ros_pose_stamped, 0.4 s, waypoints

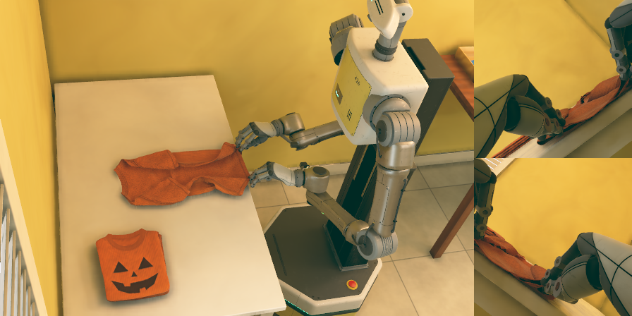R 403 -143 806, 77 18 -61, 60 14 79, 0, tips 18 46 134, 26 52 135, 5 54 137, -11 52 131. L 394 17 804, 78 -14 -61, -60 11 -79, 0, tips 18 -49 135, 27 -56 136, 8 -50 134, -11 -51 132. Base. Camera 932 1303 2365, -23 -65 -72, -97 21 12
right_pose: {position: {x: 0.4034, y: -0.1433, z: 0.8059}, orientation: {x: 0.558, y: 0.703, z: 0.345, w: 0.273}}
right_gripper: {position: 0.0000}
right_thumb: {thumb_x: 0.0178, thumb_y: 0.0460, thumb_z: 0.1344}
right_index: {index_x: 0.0257, index_y: 0.0524, index_z: 0.1352}
right_middle: {middle_x: 0.0054, middle_y: 0.0535, middle_z: 0.1366}
right_ring: {ring_x: -0.0112, ring_y: 0.0517, ring_z: 0.1312}
left_pose: {position: {x: 0.3944, y: 0.0171, z: 0.8044}, orientation: {x: -0.575, y: 0.690, z: -0.336, w: 0.285}}
left_gripper: {position: 0.0000}
left_thumb: {thumb_x: 0.0182, thumb_y: -0.0488, thumb_z: 0.1350}
left_index: {index_x: 0.0273, index_y: -0.0556, index_z: 0.1362}
left_middle: {middle_x: 0.0076, middle_y: -0.0496, middle_z: 0.1337}
left_ring: {ring_x: -0.0110, ring_y: -0.0511, ring_z: 0.1316}
base: {forward: 0.0000, left: 0.0000, turn_left: 0.000}

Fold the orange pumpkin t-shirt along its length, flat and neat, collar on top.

right_pose: {position: {x: 0.4044, y: -0.1429, z: 0.8054}, orientation: {x: 0.559, y: 0.704, z: 0.344, w: 0.272}}
right_thumb: {thumb_x: 0.0227, thumb_y: 0.0827, thumb_z: 0.1136}
right_index: {index_x: 0.0188, index_y: 0.0316, index_z: 0.1245}
right_middle: {middle_x: 0.0052, middle_y: 0.0398, middle_z: 0.1285}
left_pose: {position: {x: 0.3962, y: 0.0177, z: 0.8045}, orientation: {x: -0.575, y: 0.690, z: -0.336, w: 0.285}}
left_thumb: {thumb_x: 0.0231, thumb_y: -0.0885, thumb_z: 0.1140}
left_index: {index_x: 0.0185, index_y: -0.0312, index_z: 0.1239}
left_middle: {middle_x: 0.0056, middle_y: -0.0422, middle_z: 0.1295}
left_ring: {ring_x: -0.0110, ring_y: -0.0515, ring_z: 0.1313}
base: {forward: 0.0001, left: 0.0000, turn_left: 0.000}
